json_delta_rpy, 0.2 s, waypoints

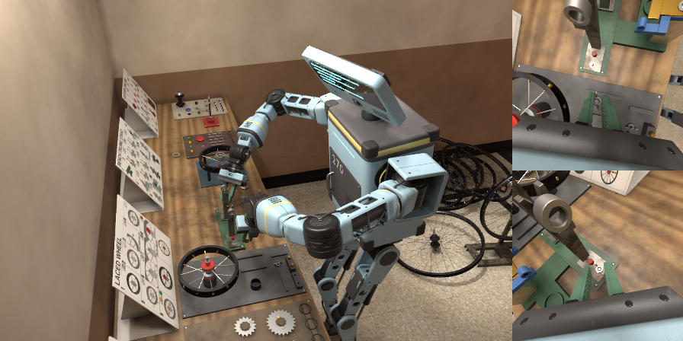R 483 -258 63, 43 52 -74, 77 -64 0, 24. L 457 29 102, 14 -29 -95, -99 1 -15, 15. Base. Camera 678 1087 1166, -19 -79 -58, -97 25 -1

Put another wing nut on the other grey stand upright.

{"right": {"position": {"x": 0.0, "y": 0.2, "z": -0.6}, "rotation": {"roll": 0.2, "pitch": 0.1, "yaw": 0.0}}, "left": {"position": {"x": 4.5, "y": -17.3, "z": -4.5}, "rotation": {"roll": -6.2, "pitch": -0.8, "yaw": 13.6}, "grip": 0.00}, "base": {"forward": 0.0, "left": -0.3, "turn_left": 0.0}}
